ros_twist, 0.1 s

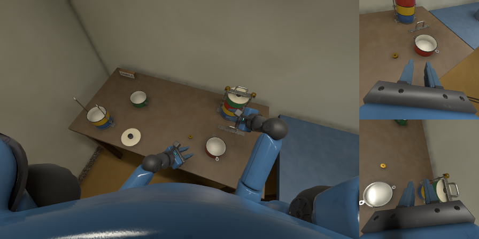R 481 -209 1029, 64 39 -66, 76 -22 61, 26. L 327 -22 886, 45 -66 -60, -82 -57 0, 30. Base. Camera 96 3 1617, 50 4 -87, 7 -100 0

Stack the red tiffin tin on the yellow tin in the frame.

right_twist: {linear: {x: 0.000, y: 0.000, z: 0.000}, angular: {x: 0.00, y: 0.00, z: 0.00}}
right_gripper: {position: 0.026}
left_twist: {linear: {x: 0.000, y: 0.000, z: 0.000}, angular: {x: 0.00, y: 0.00, z: 0.00}}
left_gripper: {position: 0.030}
cmd_vel: {linear: {x: -0.004, y: -0.011}, angular: {z: 0.00}}
